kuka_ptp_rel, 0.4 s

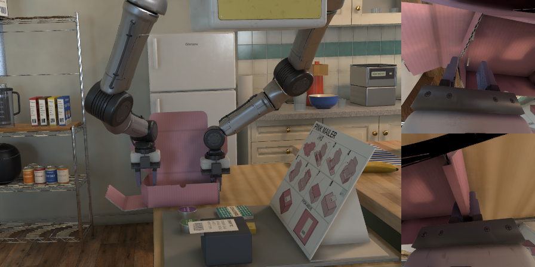R joints 39 5 -99 58 46 -57 82, 375 0 38, 0 0 -100, -19 -98 0, 10. L joints 14 23 -40 74 28 -72 16, 419 228 71, 0 0 -100, -23 -97 0, 41. Torso joints 687. Base. Camera -1168 486 506, 95 -27 -17, -28 -96 -3

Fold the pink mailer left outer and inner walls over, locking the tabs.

R: PTP_REL {A1 -0.23, A2 3.43, A3 0.08, A4 3.58, A5 -0.92, A6 0.19, A7 0.47}
R: GRIP(6.6)
L: PTP_REL {A1 3.60, A2 4.45, A3 -8.77, A4 5.97, A5 4.59, A6 -1.30, A7 -24.12}
L: GRIP(60.1)
